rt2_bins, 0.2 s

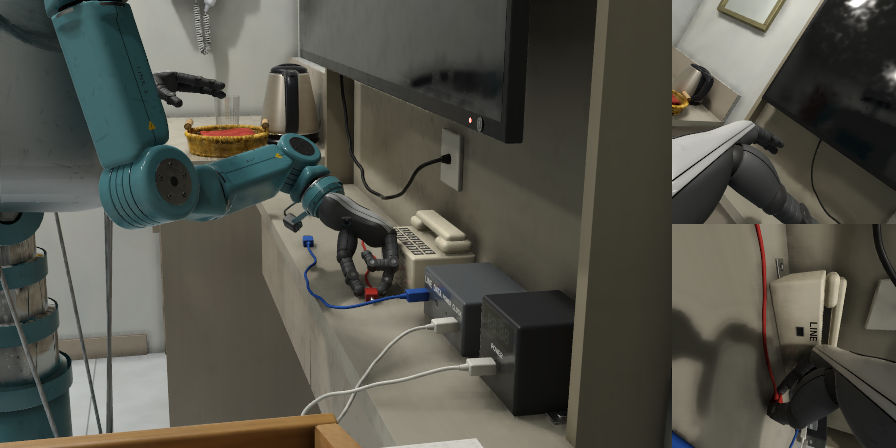R 405 -373 13, -34 -62 -71, 88 -48 0, 6, tips 15 32 125, 15 62 126, 6 44 74. L 380 137 227, 47 -86 -18, -88 -45 -11, 96, tips 15 12 123, 21 -106 124, 4 -106 125. Base. Camera -257 -1345 405, 51 82 -25, 85 -53 0

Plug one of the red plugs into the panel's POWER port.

0 128 128 128 128 128 128 255 128 129 128 128 127 128 128 128 128 128 128 128 128 128 128 0 128 128 128 128 128 128 128 128 128 128 128 128
